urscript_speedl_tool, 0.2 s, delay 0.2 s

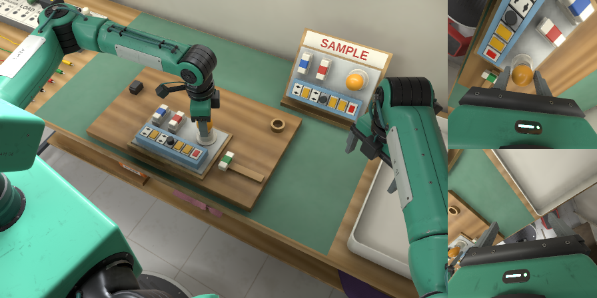R 276 723 467, -1 100 0, 56 1 -83, 110. L -87 839 689, 0 100 0, 2 0 100, 51. Camera 942, -3 81 58, 100 4 0

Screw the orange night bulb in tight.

speedl(in_tool([0.000, 0.000, 0.000, 0.00, 0.00, 0.00]), a=5) # right
rq_move(0) # right
speedl(in_tool([0.000, 0.000, 0.000, 0.01, 0.00, -1.91]), a=5) # left
rq_move(136) # left
